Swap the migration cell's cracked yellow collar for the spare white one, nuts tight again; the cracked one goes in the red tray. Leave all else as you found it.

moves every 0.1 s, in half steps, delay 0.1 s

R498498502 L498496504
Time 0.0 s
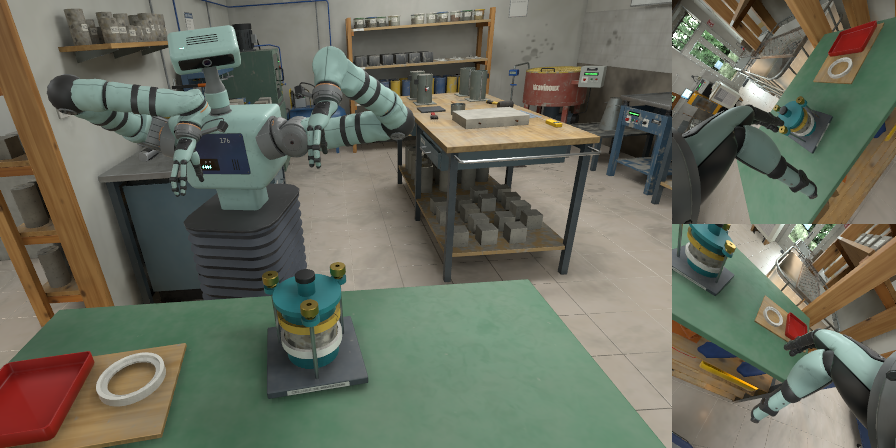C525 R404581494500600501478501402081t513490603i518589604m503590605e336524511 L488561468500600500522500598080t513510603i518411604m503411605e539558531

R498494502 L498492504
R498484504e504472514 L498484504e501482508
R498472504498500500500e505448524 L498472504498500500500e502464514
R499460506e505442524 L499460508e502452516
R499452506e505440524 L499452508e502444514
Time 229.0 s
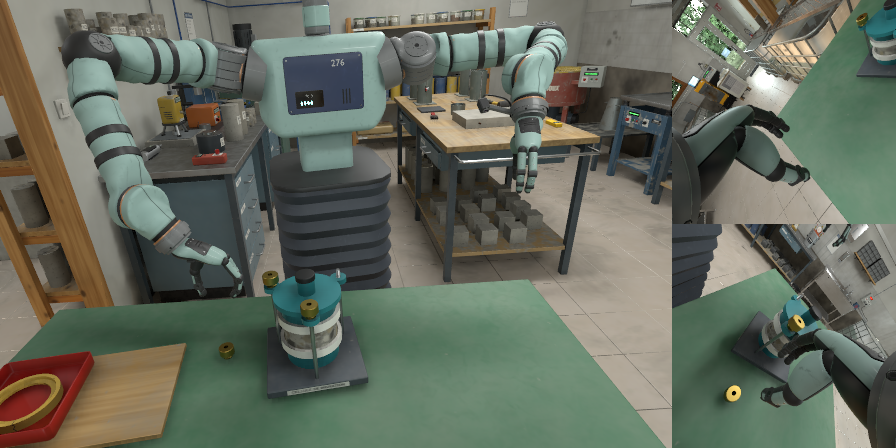C525 R438609409500600500599500512047t512510604i520569605m505569605e393509444 L582569431500600500519500598056t513495605i521427606m506427605e624514517

R492566503500402502500e564590464
R496562502500404502500e577588469
R498558504500424502500e572578479
R500546502500450500500
R502538502498472500500
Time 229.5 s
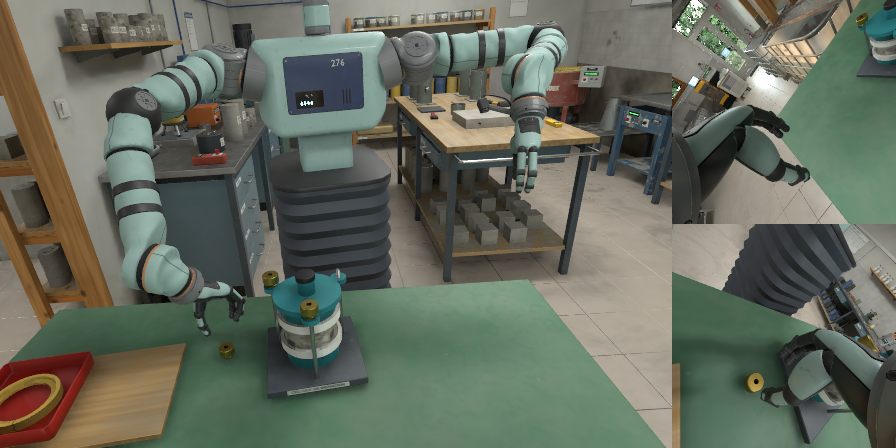C525 R436625409501600500566499575047t512510604i520569605m505569605e408528438 L582569431500600500519500598056t513495605i521427606m506427605e624514517

R500532502
R498522500
R500510502
R500500502500500500500
hold
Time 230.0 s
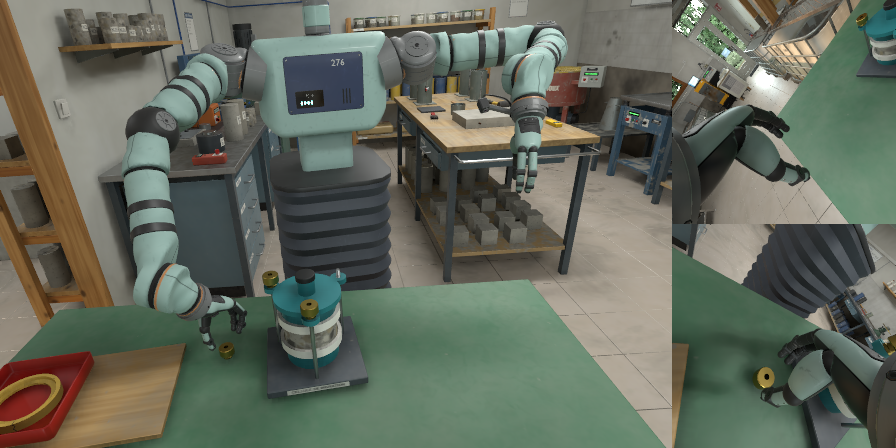C525 R437632409500600500559500580047t512510604i520569605m505569605e414537438 L582569432500600500519500598056t513495605i521427606m506427605e624514517

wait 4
R500498502
hold
hold
R498500502t500502500i500499500
R498514502t500507500i500494500m500494500
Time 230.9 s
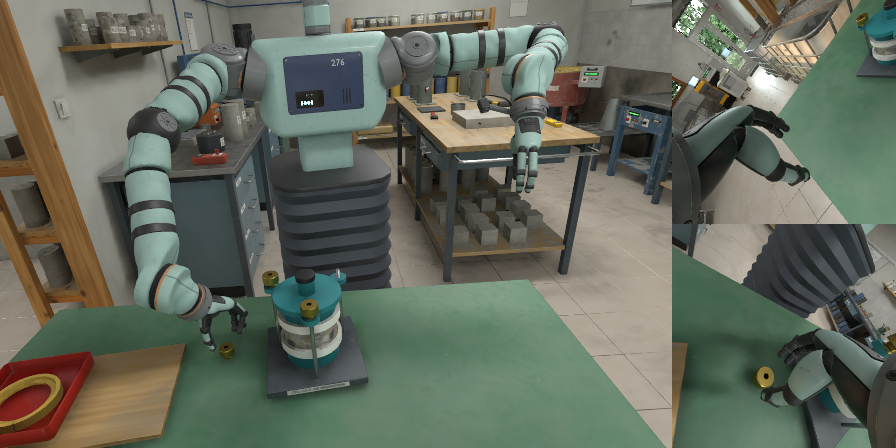C525 R437632409500600500559500580046t512510604i520569605m505569605e414537438 L582569432500600500519500598056t513495605i521427606m506427605e624514517

R496530502t500512500i500488500m500489500
R496530500t500508500i500492500m500491500
R498524502t501511498i499495499m500496499
R498514502t500499500i500499500m500499500
R498506502t501505499i500497499m500497499
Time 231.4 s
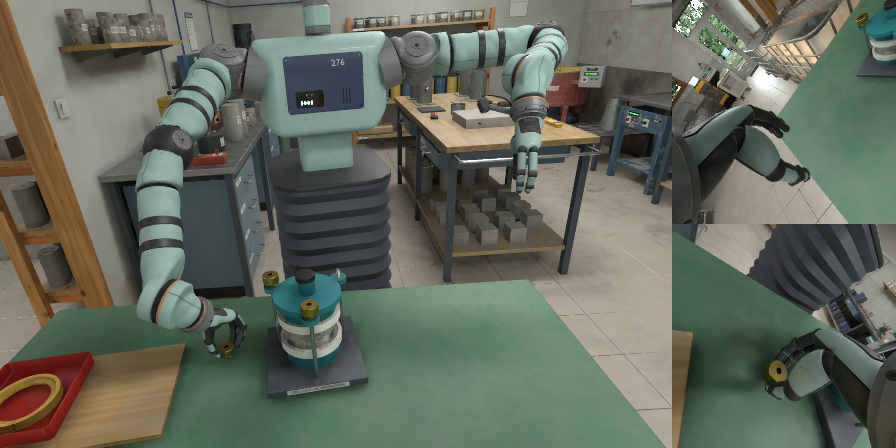C525 R436639409500600500559499580026t513521604i520560605m505559605e419547440 L582569431500600500519500598056t513495605i521427606m506427605e624514517

Rt502521493i499487497m500489496
Rt505537482i497480493m499482492
Rt505540478i497478492m499481491
Rt504534484i497480494m500483493
Rt503527489i498484495m501487495
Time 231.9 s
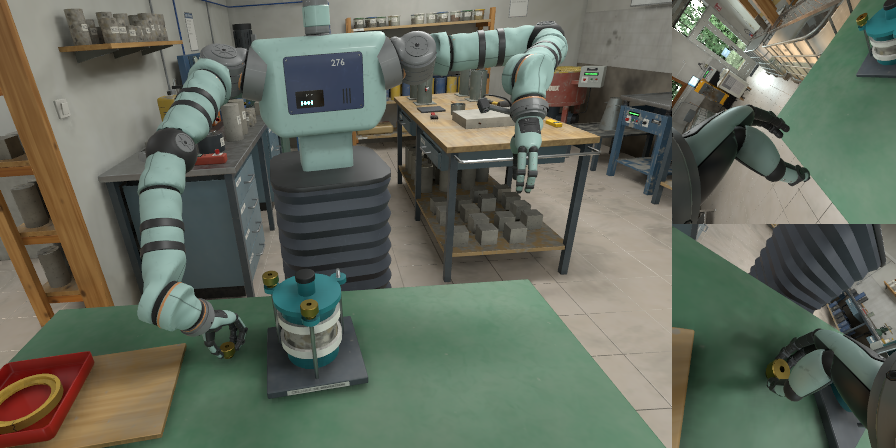C525 R436640409500600500559500580020t513524603i520558605m503556604e419547440 L582569431500600500519500598056t513495605i521427606m506427605e624514517

Rt502521493i498487497m502489497
R498494502t501515496i498491498m501493498
R498470502t501510498i499493499m501495499
R498442502t501507498i499495499m500497499
R500420502500494500500t501507498
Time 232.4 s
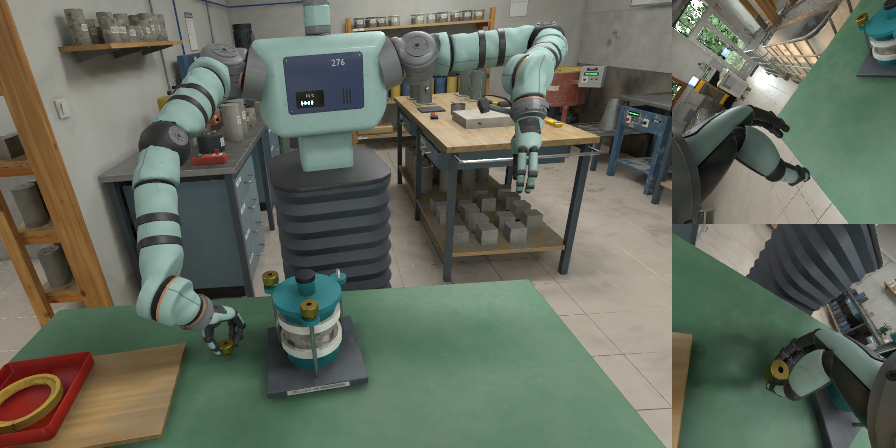C525 R436634409500600500559500580023t513522604i520558605m505557605e415539438 L582569431500600500519500598056t513495605i521427606m506427605e624514517

R502406504500486500500t500505499i499496499m500498499
R504402504502460500500t500508499i499495499m500497499
R506400501502430500500t501514497i499493498m500495498e520434486
R510392501502412500500t502518495i499491498m500493498e525430489
R514386502502404502500i498490498m500491498e535418492 Le500502498
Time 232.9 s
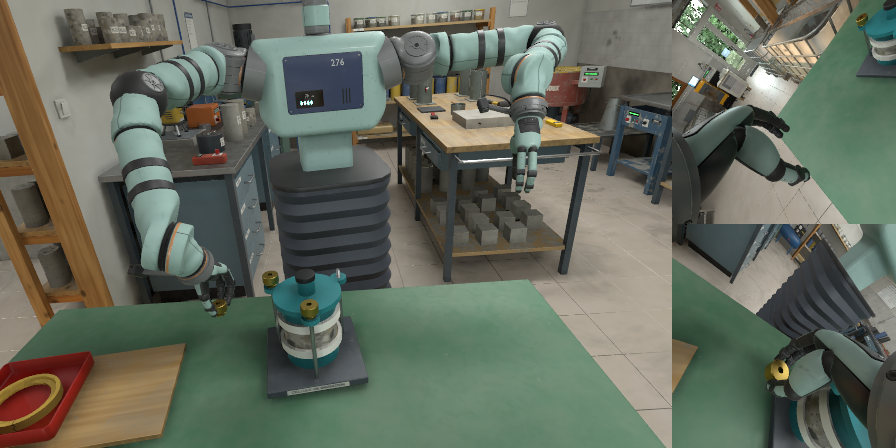C525 R438611409501600499524501597023t512522604i520557605m505557605e413521435 L582569432500600500519500598056t513495605i521427606m506427605e624514517

R537394506502400502500t502515496m500492498e548422494
R563412509500398502500t502513497i498491498m500493498
R590446512500398502500t501510498i499493498m500495498
R609476517502398502500t500507498i499494498m500497498
R615490519502398502500t500506499i500496499m500498499
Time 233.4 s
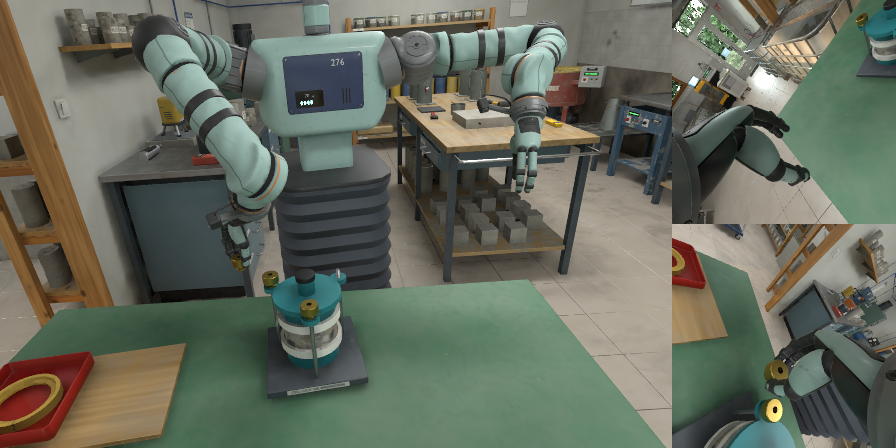C525 R454590411501600500433501574023t513521605i520557606m505556605e428501434 L582569432500600500519500598056t513495605i521427606m506427605e624514517

R615494517500400502500t500505499i500497499m500499500
R611496517500404500500t501507499m500498500
R601498518500408498500t501508498i499496499m500497499
R586500516500420498500
R568504514500436498500e546508515
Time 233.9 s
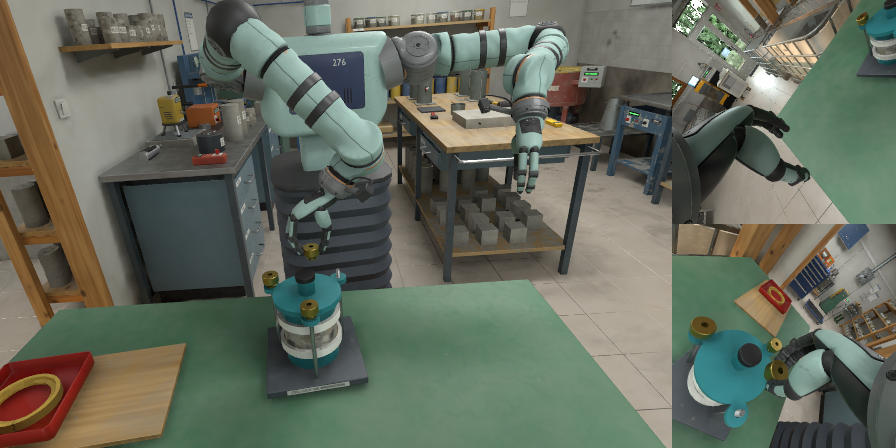C525 R488589415499600501401500484023t513521604i521557605m505556605e461496440 L583569432500600500519500598056t513495605i521427606m506427605e624514517

R539512507500456498500t501509498i499495499e519516504
R514520502500476498500t501512497i499493498m500495498e506522497
R502514502498490498500t501514497i499492498m500494498e502514498
R498506502498496498500e502506500
R496500502e502502500
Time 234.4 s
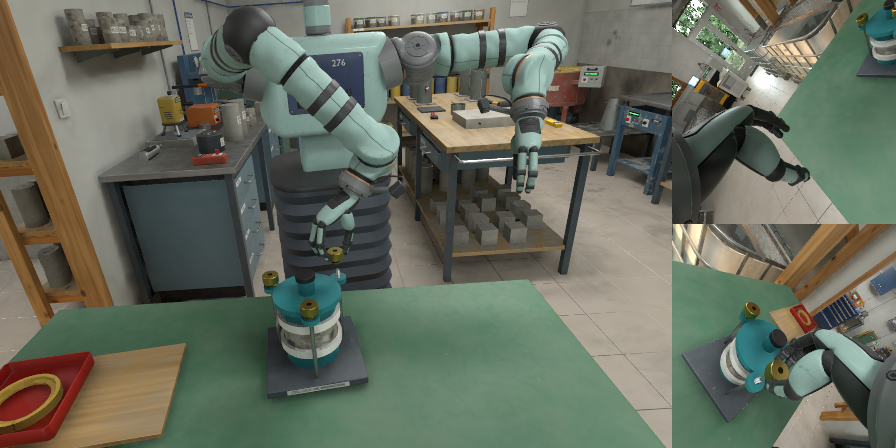C525 R494594416500600500408500461022t513521604i521557605m505556605e463500441 L582569431500600500519500598056t513495605i521427606m506427605e624514517

Rt501512497
Rt501510498i498494499m500496499
Rt501508498i498495499
Rt501507498i499495499m500497499
Rt501506499i499496499
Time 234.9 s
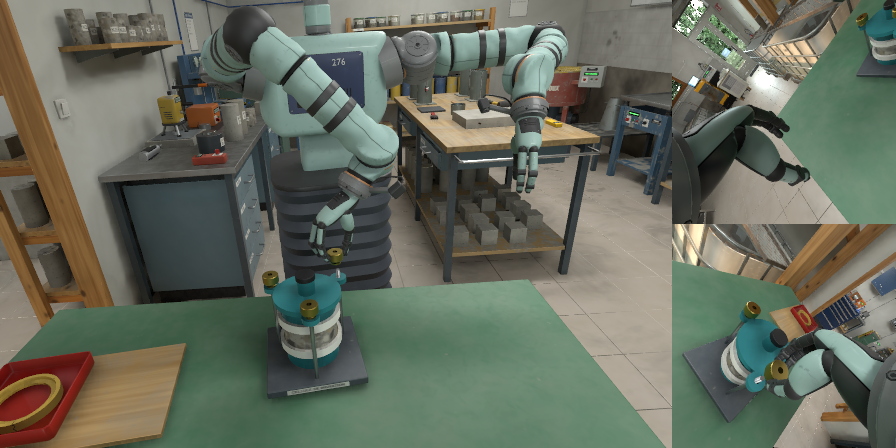C525 R493594417500600500408500462023t513521605i520557605m505556605e463500441 L582569432500600500519500598056t513495605i521427606m506427605e624514517

Rt501506499m501498499
Rt501508498i499495499m500497499
Rt500509498
Rt500510498
Ri499494499m500496499
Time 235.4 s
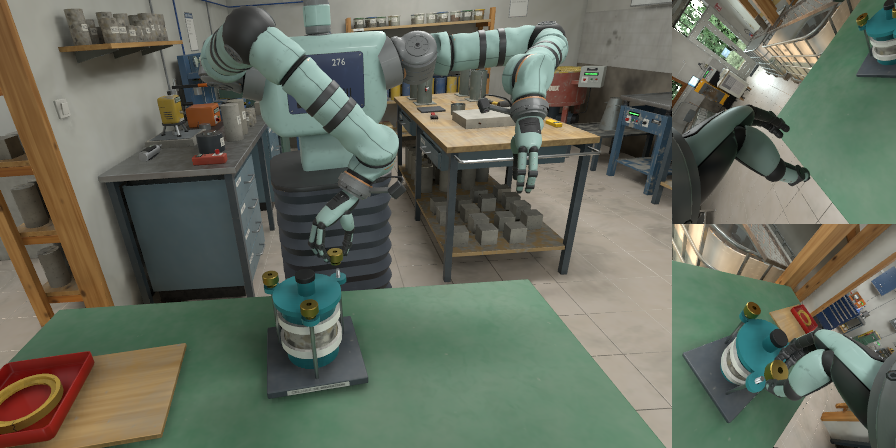C525 R493594416500600500408500462023t513521604i520558606m505556605e463500441 L582569432500600500519500598056t513495605i521427606m506427605e624514517

Rt501510498
Rt501509498
Rt501508499i499495499
Rt501506499m501497499
Rt500505499i500496499m501498499
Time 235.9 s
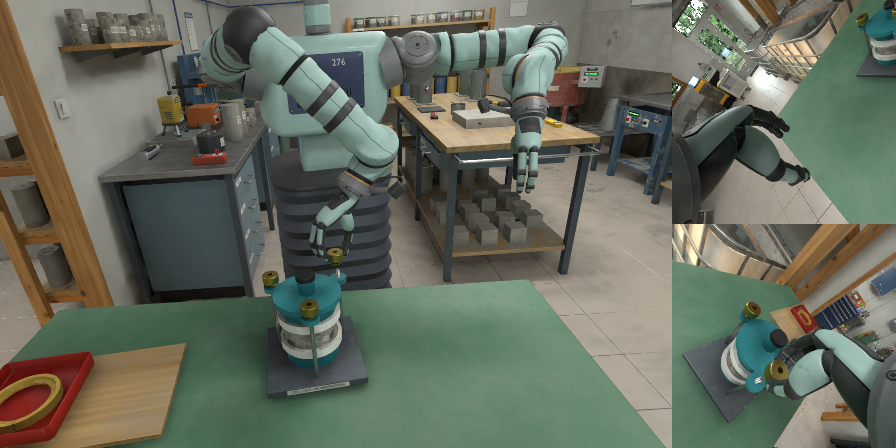C525 R493594416500600500408500462023t513521605i520557606m505556605e463500441 L582569431500600500519500598056t513495605i521427606m506427605e624514517

R498498502t500504499i500497499m500499500
R502504502t500503499
R506508501m500499500
R504510502t501505499
R500510502500500500500t501509498i499496499m500497499
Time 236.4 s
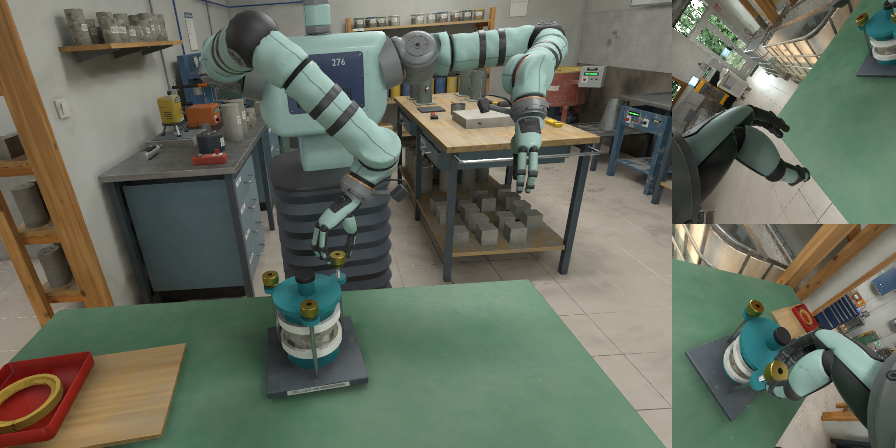C525 R495596416500600500408500462024t513520605i520557605m505557605e464502441 L582569432500600500519500598056t513495605i521427606m506427605e624514517

R494508503t501512497i499494499m500495498
R492506503t501512497
R494504503
R496504502
R496504502t501511498
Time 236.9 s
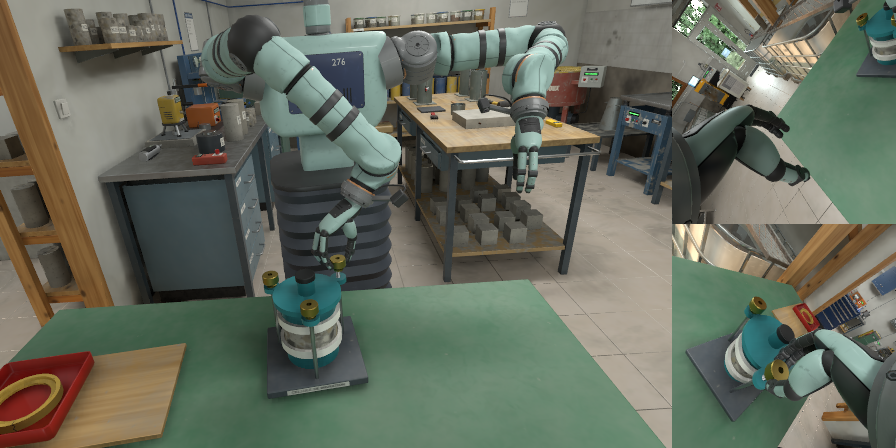C525 R494597416500600500408500462023t513521604i521557606m505556605e465503441 L582569432500600500519500598056t513495605i521427606m506427605e624514517

hold
hold
R496496502
R496488502t501509498i499495499m500497500
R492480503t500508499i499496499m500498500
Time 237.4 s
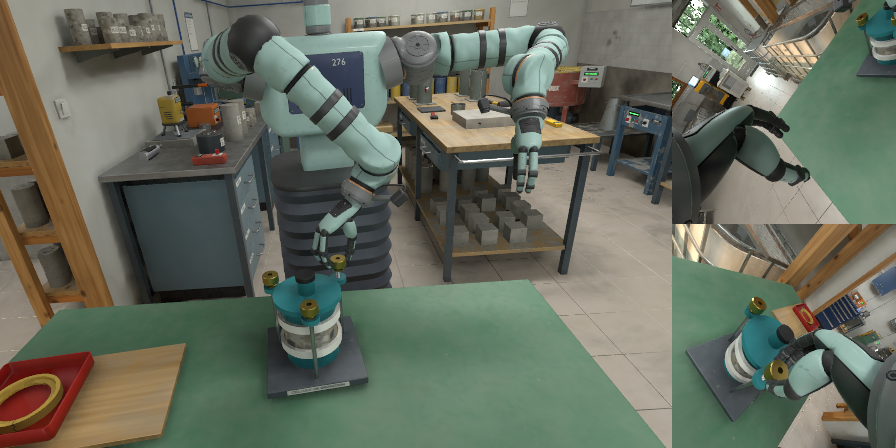C525 R494597416500600500408500462023t513521605i521557606m505556605e465503441 L582569432500600500519500598056t513495605i521427606m506427605e624514517

R492474503t500506499i499496499
R494480503t500505499i499497499m500498499
Rt501504499
Rt501503499m500499499
Ri499498499
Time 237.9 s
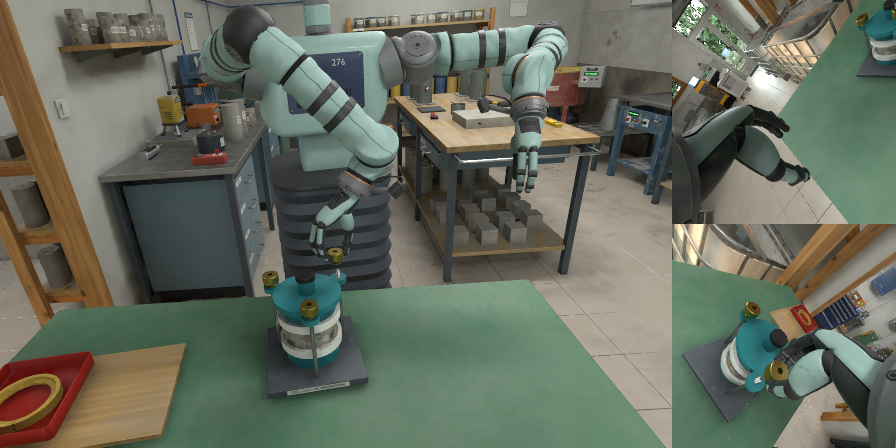C525 R493593416500600500408500462024t513520605i520557605m505556605e463500441 L582569432500600500519500598056t513495605i521427606m506427605e624514517

Rt500507498i499497499m500498499
R496496502t501511498i499495499m500496499
Rt501517496i499492498m500494498
Rt502522493i499488497m500491497
Rt501519494i499489497
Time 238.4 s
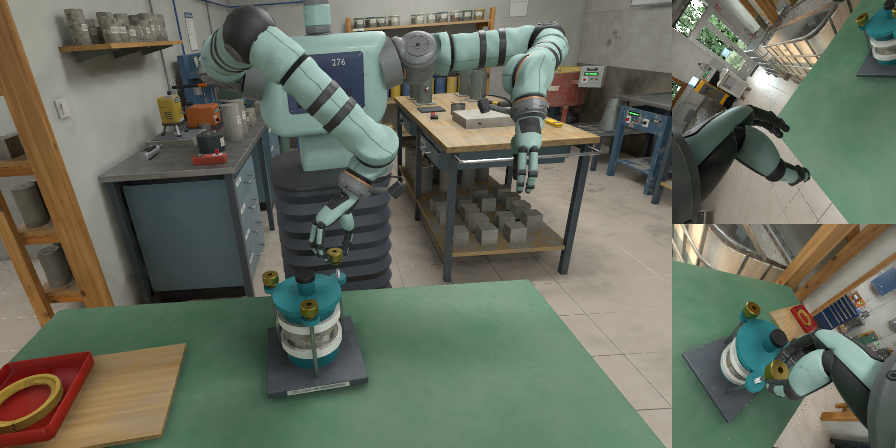C525 R493593416500600500408500462022t513522604i520557605m505556605e463499441 L582569432500600500519500598056t513495605i521427606m506427605e624514517

Rt501516495i498490497m500492497
Rt501513497i498492498m500493498
Rt501511497i498493498m500494498
Rt501509498i499494499m500495499
Rt501508498i499495499m500497499
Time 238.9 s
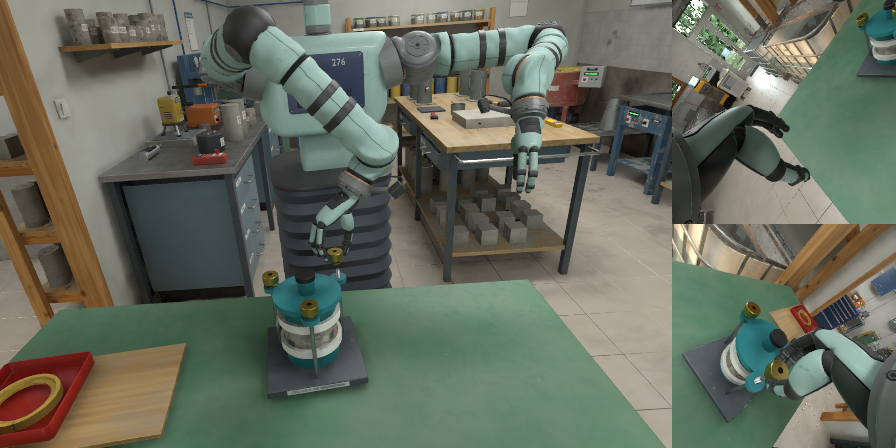C525 R493593416500600500408500462023t513521604i520557605m505556605e463499441 L582569432500600500519500598056t513495605i521427606m506427605e624514517

Rt500507499
R498498502t500506499i499496499m500498499
R502504502t500505499
R504510502
R502512502t500507498
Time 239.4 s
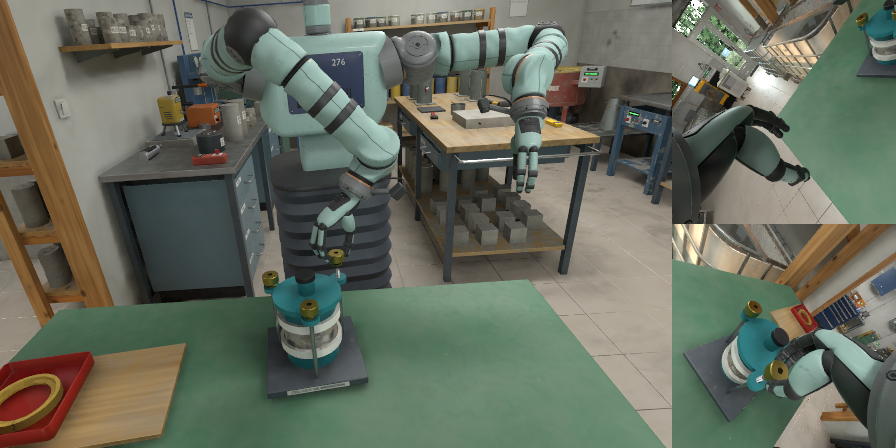C525 R494595416500600500408500462024t513520605i520557605m505556605e464500441 L582569432500600500519500598056t513495605i521427606m506427605e624514517

R500510502t501509498m500497499
R496508502t501511498i499495499m500496499
R492506503t501514497i499493498m500494498
R492504503i499492498
R496502502t501512497i499493498
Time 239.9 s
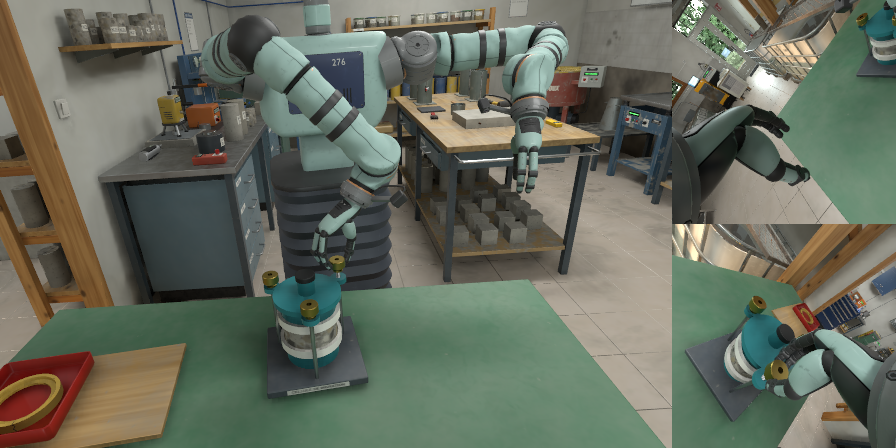C525 R494598416500600500408500462023t513521604i520557605m505556605e464503440 L582569432500600500519500598056t513495605i521427606m506427605e624514517

R498500502t501510498i499494499m500495499
Rt501508498i499495499m500496499
hold
Rt500506499i499496499m500497499
Rt500504499i500497499m500498499
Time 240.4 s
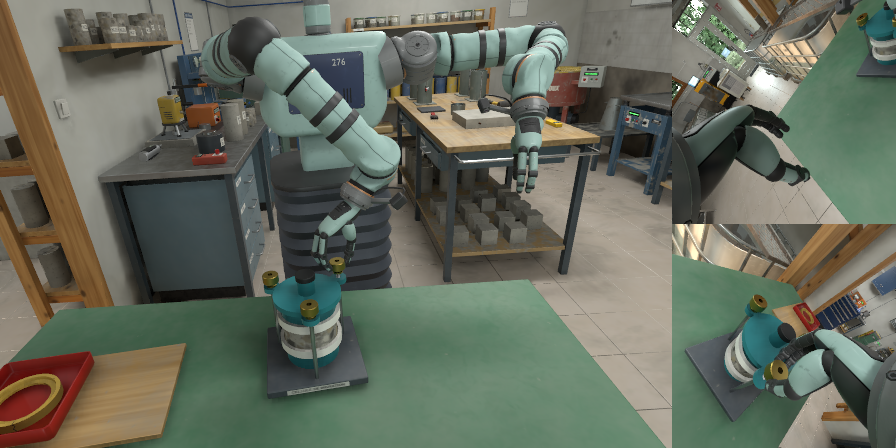C525 R494598417500600500408500462023t513521604i520557606m505556605e465504440 L582569432500600500519500598056t513495605i521427606m506427605e624514517

R498502502
R498506502
R496506502t500509498i499496499m500497499
R496506500t501513497i499494499m500495498
R500502500500508500500t501515496i499493498m500494497
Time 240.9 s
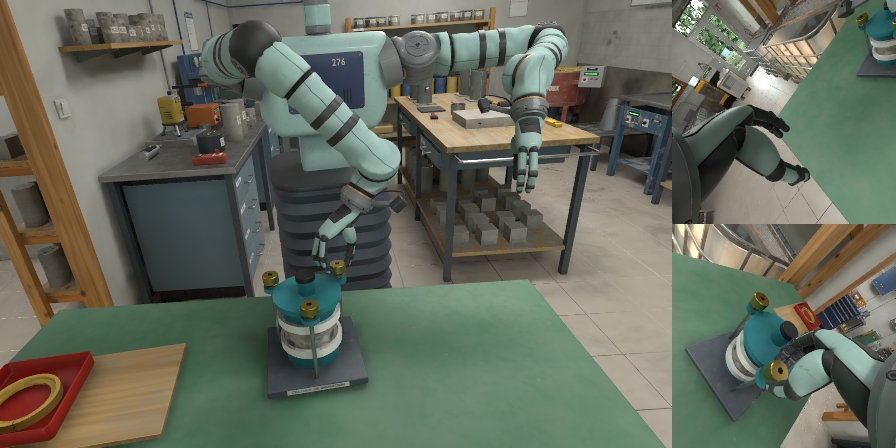C525 R494600416500600500408500462024t513520604i521557605m505556605e465505440 L582569432500600500519500598056t513495605i521427606m506427605e624514517

R500498502500522500500m500494498
R498500500500556498500
R498500500500592498500
R498500502500608500500
R498500502500610500500
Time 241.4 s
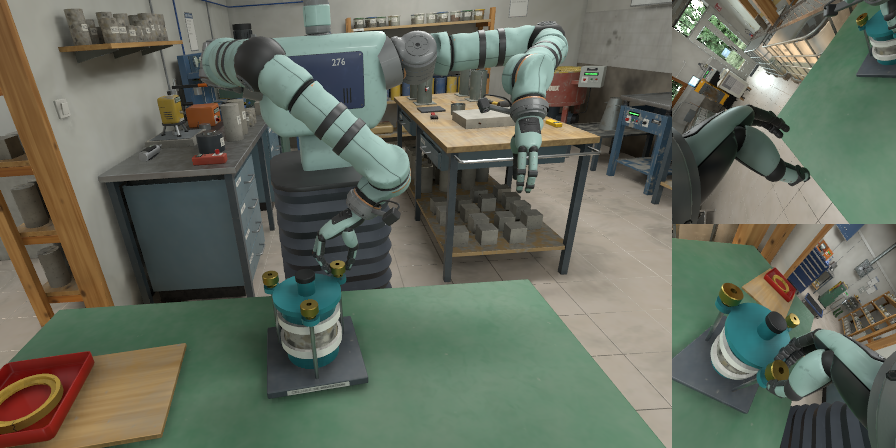C525 R494601416500600500403500524022t511522604i521557605m506556605e466514440 L582569432500600500519500598056t513495605i521427606m506427605e624514517

R498500502500610498500
R496498502498610498500t503514497i498492499m499493498
R496500502500610500500
R496500502500610500500
R496500504500610498500t503512497i498494498m500495498
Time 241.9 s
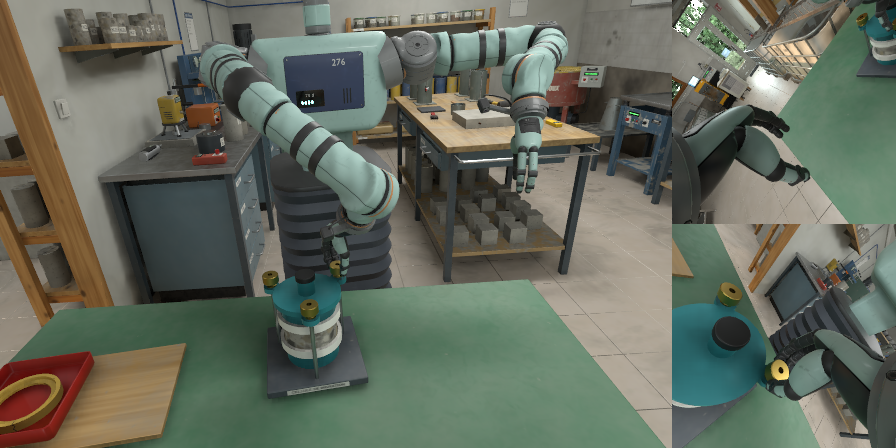C525 R495600416499600500474500597022t512521604i521557606m505556605e456524437 L582569432500600500519500598056t513495605i521427606m506427605e624514517

R496502504500610498500t503509498i499495499m500497499
R496502502500610498500t502507498i499497499m501498499
R496500502500610498500t501507499m501499500
R496500504500612498500t501508499
R496500504500612498500t502513497i499495499m500496499
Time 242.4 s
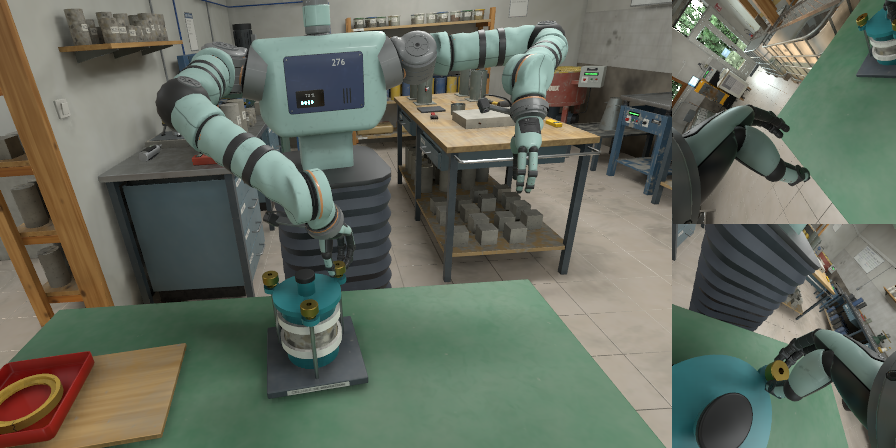C525 R494601416498600499571502570024t512520605i520556605m506556605e426525433 L582569432500600500519500598056t513495605i521427606m506427605e624514517

R496500502500610496500t503517496i499494499m499494498
R498500504498606496500t504513497i499495499m499495499
R501500508500594496500
R503500512504582496500t503510498m500496499
R503500510504580498500t503509498i499496499e684338510
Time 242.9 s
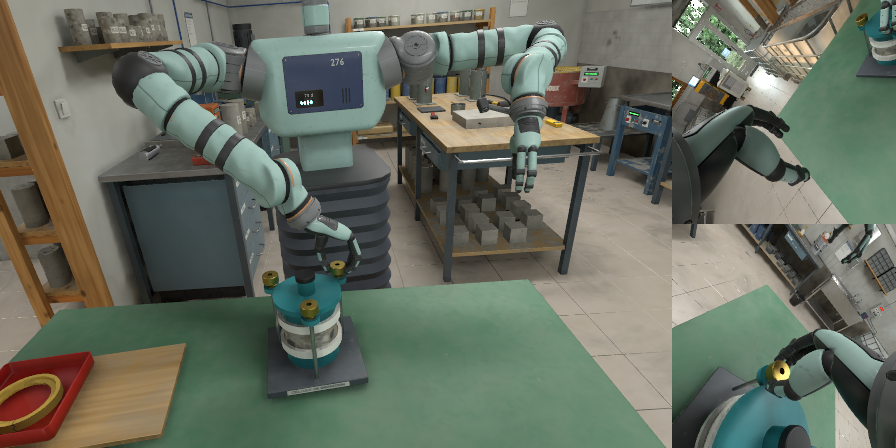C525 R495601416499600500600501491023t512520604i520556605m504556605e416514434 L582569432500600500519500598056t513495605i521427606m506427605e624514517

R500494502500582500500i500499500e677392531
R493492491493592505500i500499500e637436536
R491492493492592503500t500507499m500496499e592472529
R492494497496598500500t497506499i500499500m500496499e567490522
R491494495498606500500t497505499i500501500e552504516
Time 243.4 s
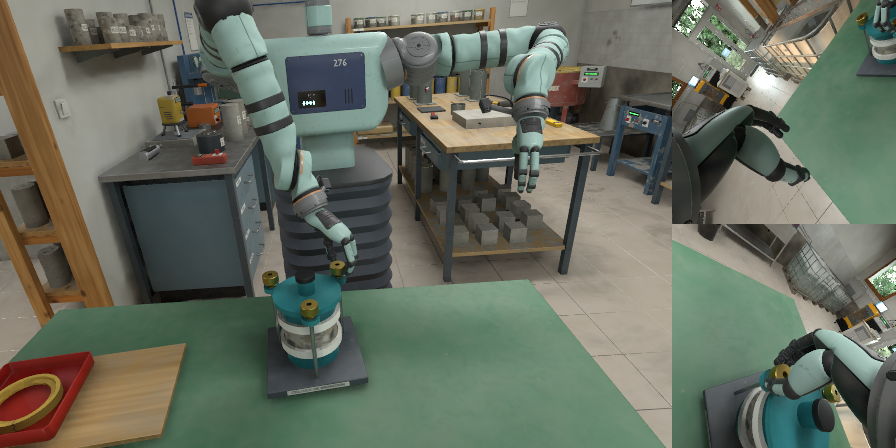C525 R495601417501600500553499415022t516521605i520553605m505558606e456489441 L583569432500600500519500598056t513495605i521427606m506427605e624514517

R492496497500610502500t497503499m500496498e527518503
R492498503500590504500m500497499e511530495
R495498507500546504500t498504499m500499499e504518496
R495498507t498506499m500498499
Rt499508499i500497500m500496499
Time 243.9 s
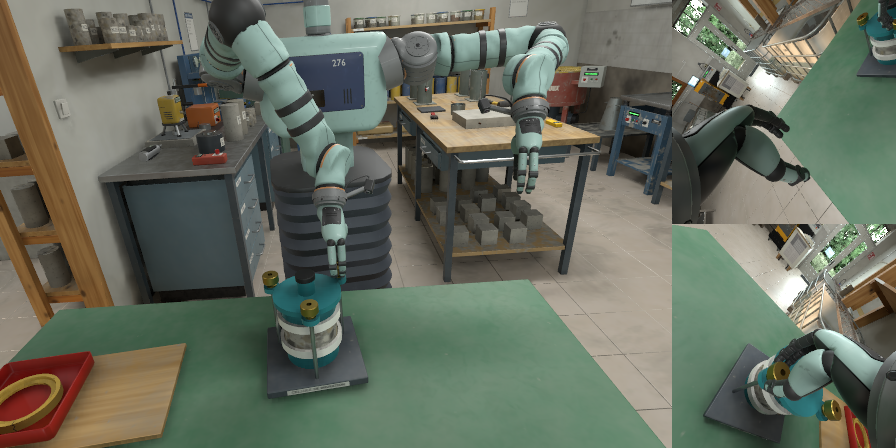C525 R495601416500600500493500400024t514520605i520556605m505558605e459493440 L583569431500600500519500598056t513495605i521427606m506427605e624514517

Rt500511497i500495499m500494498
Rt500506499i500497499m500496499
Rt500499500i499500500m500499500e491506495
R496496504502476500500t500498500i499501500m500501500e451518480
R496498504502430500500t499497500i499502500m500502500e376542460
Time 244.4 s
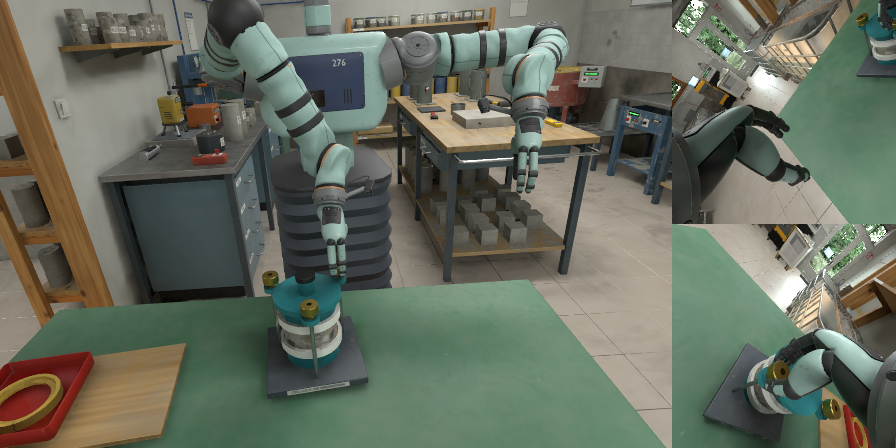C525 R495601416499600500501500400026t514520605i520557606m506559606e454495438 L583569432500600500519500598056t513495605i521427606m506427605e624514517

R494498503502400498500t500497500i500502500e355548467
R492498501500390496500t500497500m500502500
R496498502500386498500t500498500i500502500m500501500
R500496504502386498500t499499500i500502500
R500496504502386498500t499500500
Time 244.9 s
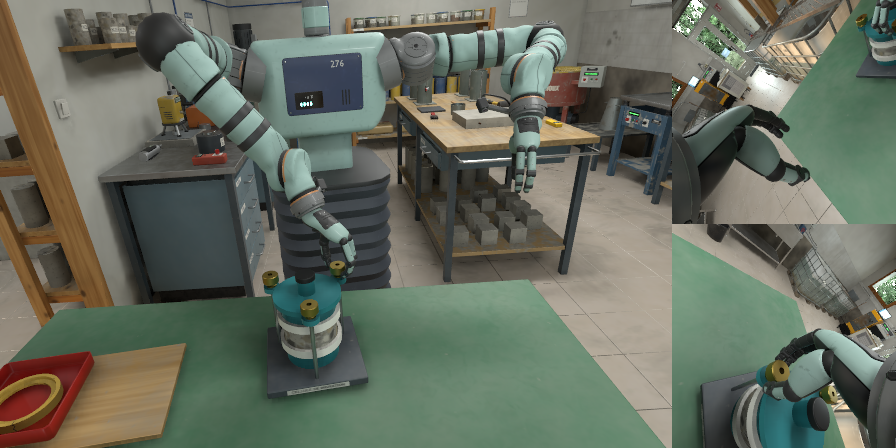C525 R494601416499600499579500439031t514517605i520560606m506561606e431500434 L582569432500600500519500598056t513495605i521427606m506427605e624514517

R498498504502384500500
R495498505502386502500e509530493
R492498503502386502500t499501500
R490500501502388502500t499503500
R492500503502386502500e566544496
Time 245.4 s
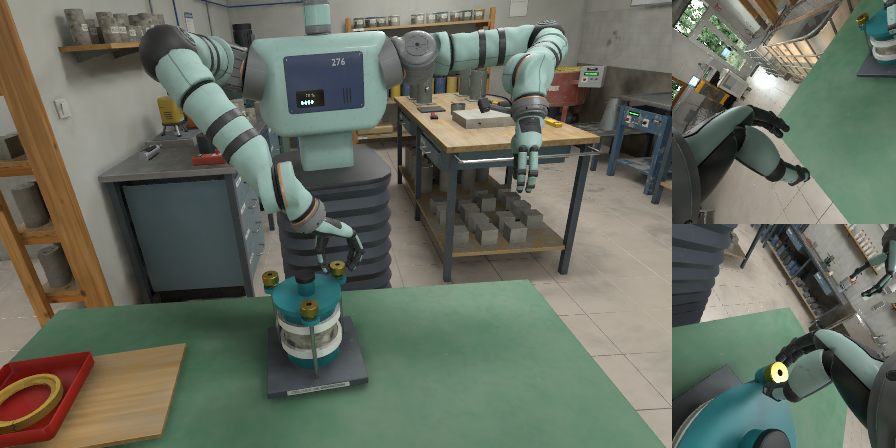C525 R495601416500600499586500551032t513517605i520561606m506561606e433507433 L582569431500600500519500598056t513495605i521427606m506427605e624514517

R496498504502386502500t500501500e585540502 Le502504498
R496498504502388502500
R496494504500388502500
R496496504500386502500e581544523
R494496503498386504500e567540522
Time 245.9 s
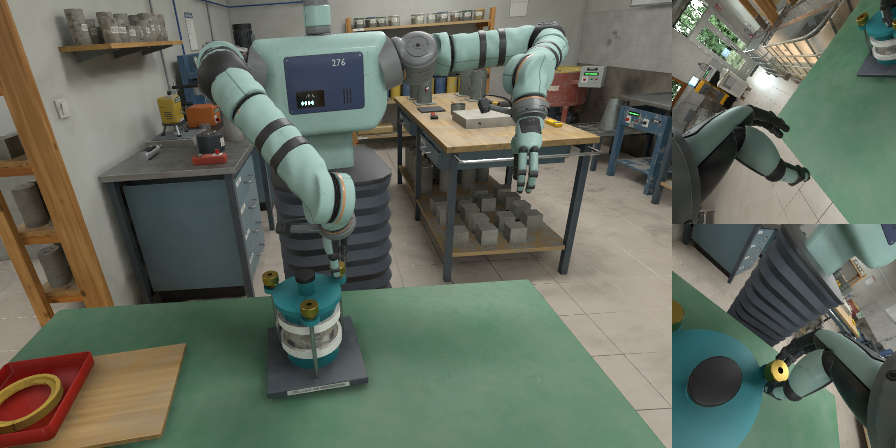C525 R495601416502600500495500600031t513518605i520561606m506561606e455518436 L583569432500600500519500598056t513495605i521427606m506427605e624514517

R492498503498388504500e559522523
R494498503498390504500e555502522
R496496502498388504500e538488516
R494496503498386504500
R494496503498388504500
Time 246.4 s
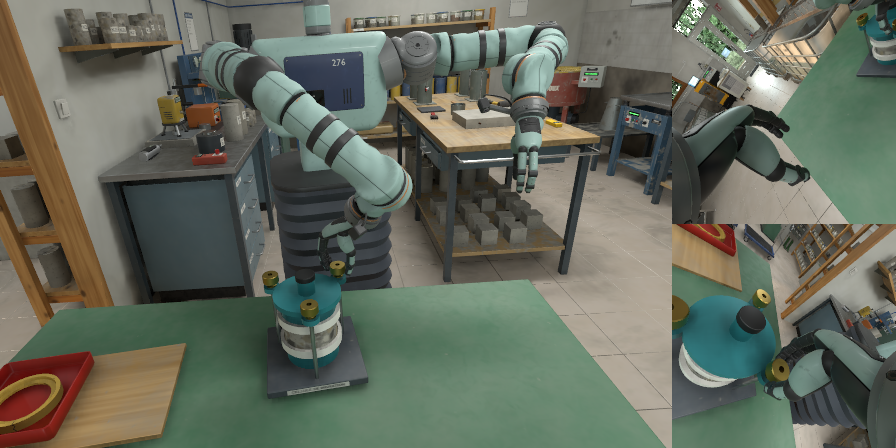C525 R495601416502600501415501553031t513518605i520561606m506561606e465519440 L582569432500600500519500598056t513495605i521427606m506427605e624514517

R496494500498390502500
R496494500500388502500e490454499
R494496503500410502500
R496498502500456500500e492488497
hold
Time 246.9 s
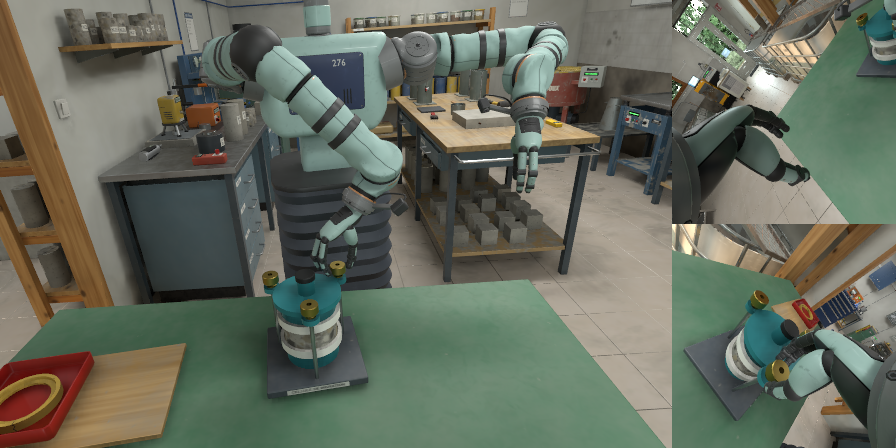C525 R494601416500600501408500461031t513518605i520561606m506561606e464507440 L582569432500600500519500598056t513495605i521427606m506427605e624514517

hold
R498498502
Rt500505500i500495500m500495500
R496496502498502500500t500509498i500495499m499495498
R496496502498504500500t500502500i500498500m500498500
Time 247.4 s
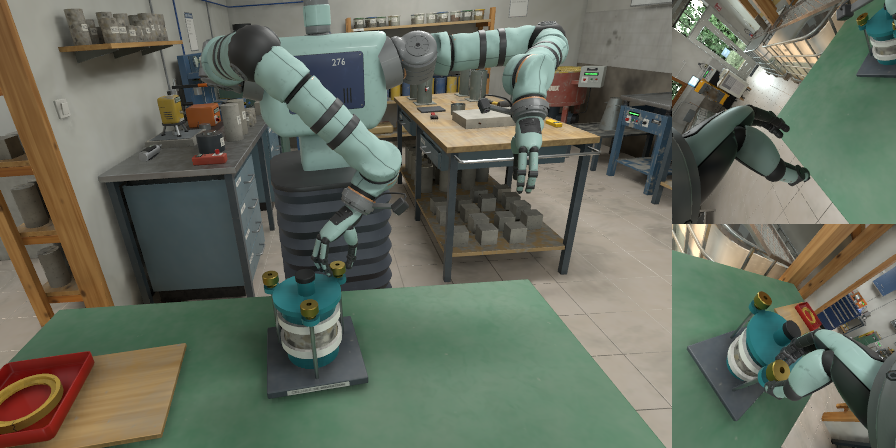C525 R494601416500600501408500461027t513520605i520559606m506559606e464507440 L582569431500600500519500598056t513495605i521427606m506427605e624514517

R498496502500510500500t500505499i500496499m500497499
R498496502500532500500t501516496i499491498m500492498
R496498502500572498500t503526491i498486496m499487495
R496498502500600498500t504528489i498486495m499486494
R498498502500608500500t503525491i498487496m499488495
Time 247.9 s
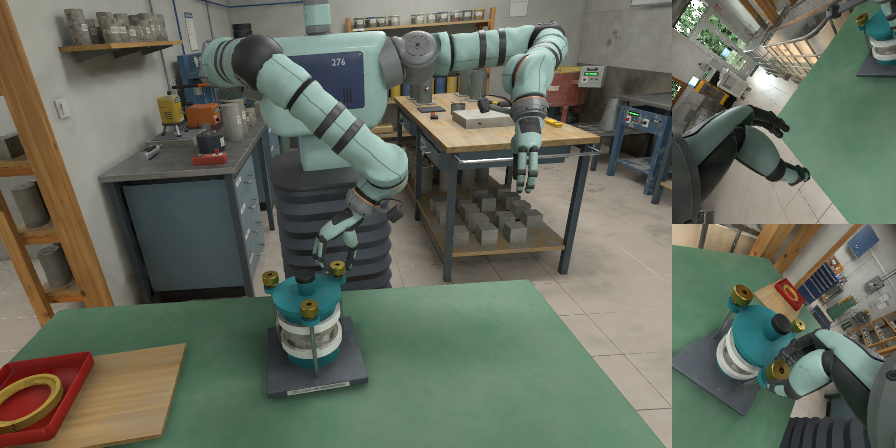C525 R494601416500600500400500501022t512522604i520557605m505557605e465510440 L582569432500600500519500598056t513495605i521427606m506427605e624514517

R496496504500610500500t503522493i498488497m500490497
R496496504498608498500t502519494i498490497m500491497
R496498504498608498500t502516495i499491498m500493498
R496498504500608500500t501512496i499493498m500495498
R496498504500608500500t501510498i499494499m500496499
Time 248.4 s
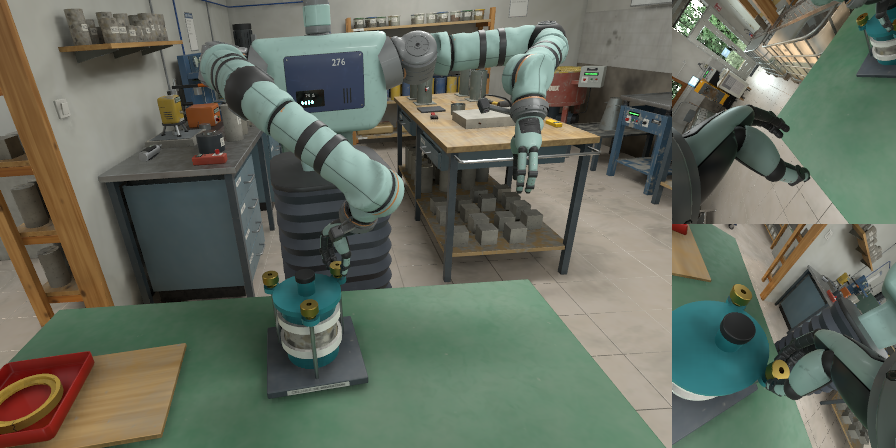C525 R494601416500600500461500592022t513521604i521557605m505556605e458524437 L582569431500600500519500598056t513495605i521427606m506427605e624514517

R496498504500610498500t501509498i499496499m501497499
R496498504500610498500t501511498i499495499
R496500504500610498500t501512497
R498500504498610498500e383520500
R498498504498610498500
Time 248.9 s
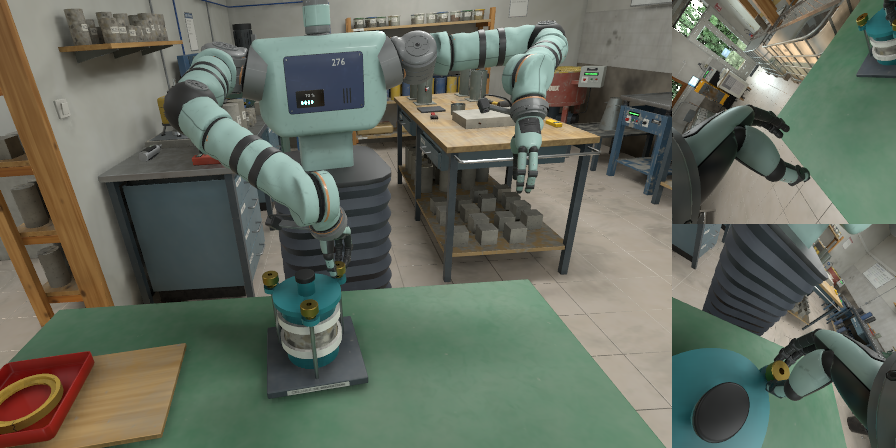C525 R494601416499600500553501585023t511521605i520556605m506557605e435526434 L582569431500600500519500598056t513495605i521427606m506427605e624514517

R498498504498608496500t503513497m499496499
R498500504498606496500t504515497i499494499m499495499
R498500504498596496500t504515496m499494498e468440502
R501498506500574496500i498493498m500494498e517408490
R503500508500554498500t503512497i498494498m500495498e569388488
